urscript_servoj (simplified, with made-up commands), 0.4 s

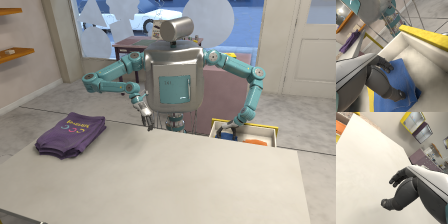R joints 72 61 -74 132 49 -62 44, 445 -169 922, 5 3 -100, 85 52 5, 49, tips 15 15 124, 22 79 125, 5 79 125. L joints 30 70 -59 100 105 -59 -99, 300 316 720, 0 -1 -100, 32 95 -1, 70, tips 15 -4 125, 21 -89 126, 4 -89 126. Torso joints 278. Base. Camera 1570 -64 1618, -88 1 -48, 3 100 -4
right: servoj([1.2573, 1.0674, -1.2978, 2.3089, 0.8511, -1.0788, 0.7685])
right: rq_move(125)
right: set_thumb([0.015, 0.015, 0.124])
right: set_index([0.022, 0.079, 0.125])
right: set_middle([0.005, 0.079, 0.125])
left: servoj([0.5301, 1.2163, -1.0294, 1.7513, 1.8292, -1.0370, -1.7324])
left: rq_move(70)
left: set_thumb([0.015, -0.004, 0.125])
left: set_index([0.021, -0.089, 0.126])
left: set_middle([0.004, -0.089, 0.126])
set_torso([0.278])
set_base([0.000, 0.000, 0.0000])

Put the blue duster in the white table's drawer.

right: rq_move(124)
right: set_thumb([0.015, 0.016, 0.124])
right: set_index([0.021, 0.079, 0.125])
left: servoj([0.5281, 1.2144, -1.0306, 1.7548, 1.8263, -1.0332, -1.7283])
left: rq_move(31)
left: set_thumb([0.015, 0.004, 0.123])
left: set_index([0.020, -0.098, 0.125])
left: set_middle([0.004, -0.094, 0.126])
set_base([0.000, 0.000, -0.0002])
